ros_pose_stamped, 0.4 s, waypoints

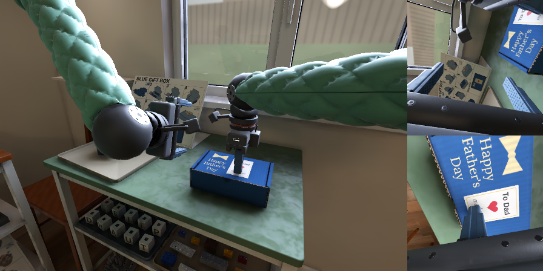R 752 -247 838, 0 0 -100, 99 15 0, 0. L 683 -116 951, 95 15 -28, -27 -4 -96, 110. Base. Camera 306 -401 1121, 80 48 -37, 52 -85 2
right_pose: {position: {x: 0.7520, y: -0.2467, z: 0.8382}, orientation: {x: -0.652, y: -0.758, z: 0.001, w: 0.000}}
right_gripper: {position: 0.0000}
left_pose: {position: {x: 0.6831, y: -0.1157, z: 0.9513}, orientation: {x: -0.606, y: 0.520, z: -0.392, w: 0.457}}
left_gripper: {position: 0.1099}
base: {forward: 0.0000, left: 0.0000, turn_left: 0.000}

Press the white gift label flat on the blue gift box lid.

right_pose: {position: {x: 0.7528, y: -0.2460, z: 0.8313}, orientation: {x: -0.652, y: -0.758, z: 0.003, w: 0.001}}
left_pose: {position: {x: 0.6836, y: -0.1146, z: 0.9502}, orientation: {x: -0.607, y: 0.520, z: -0.392, w: 0.457}}
left_gripper: {position: 0.1100}
